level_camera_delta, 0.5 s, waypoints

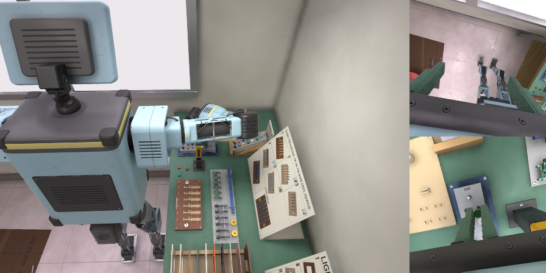R 10 1073 837, 26 97 1, 2 0 -100, 13. L -694 671 970, 0 100 0, 100 0 3, 110. Base. Camera 1146, 0 77 64, 100 0 0

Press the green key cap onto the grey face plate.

R502514501500499500487 L500500500 B500500500
